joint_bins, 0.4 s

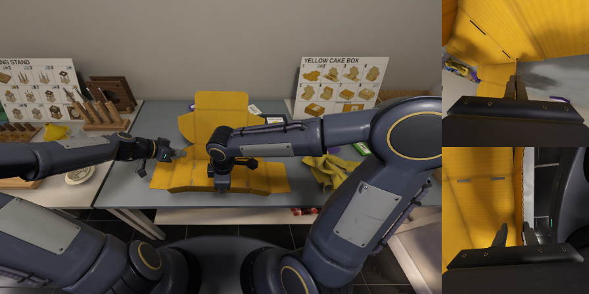R joints -15 28 34 114 -33 62 -21, 318 -3 61, 1 0 -100, -100 0 -1, 34. L joints 41 19 33 118 35 31 -81, 458 154 65, 38 -66 -64, 68 67 -29, 2. Torso joints 382. Base. Head 0 50. Camera 48 1 592, 64 0 -77, 0 -100 0

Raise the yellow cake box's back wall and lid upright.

155 100 140 101 163 154 81 157 128 128 128 128 128 128 128 1 128 128 128 128 128 128
